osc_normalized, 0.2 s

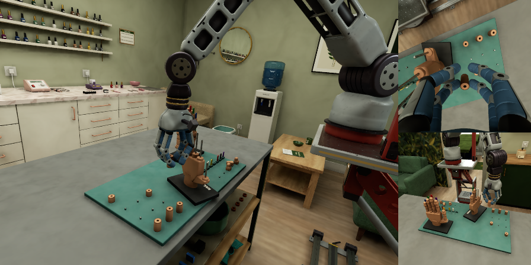R 610 415 154, 0 0 -100, 34 94 0, 13, tips 18 -14 147, 18 14 147, -18 15 147, -18 -15 147. Camera 269 859 412, 49 -82 -30, -84 -53 9

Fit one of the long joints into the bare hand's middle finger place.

[-0.046, -0.154, 0.231, 0.000, 0.000, 0.000, 0.80, 0.000, 0.000, 0.000, 0.000, 0.000, 0.000, 0.000, -0.002, -0.007, 0.000, 0.000, 0.000]
